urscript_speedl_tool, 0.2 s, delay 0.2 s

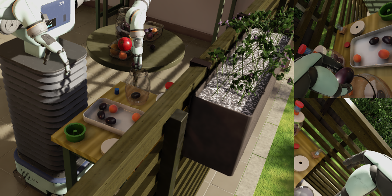R -258 559 938, 0 100 0, 86 0 -50, 81, tips 13 -10 103, 18 89 104, 3 90 105. L 3 723 1288, -2 98 18, -27 -17 95, 29, tips 11 -32 104, 18 -73 107, 4 -74 106. Base. Camera 939, 4 58 82, 100 -8 0

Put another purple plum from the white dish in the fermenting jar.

speedl(in_tool([0.000, 0.002, 0.001, 0.00, 0.00, 0.00]), a=5) # right
rq_move(0) # right
set_thumb([0.000, 0.000, 0.000]) # right
set_index([0.000, 0.000, 0.000]) # right
set_middle([0.000, 0.000, 0.000]) # right
speedl(in_tool([-0.013, 0.015, 0.037, -0.05, -0.01, 0.00]), a=5) # left
rq_move(209) # left
set_thumb([0.000, 0.000, 0.000]) # left
set_index([0.000, 0.000, 0.000]) # left
set_middle([0.000, 0.000, 0.000]) # left
set_base([0.000, 0.000, 0.00])
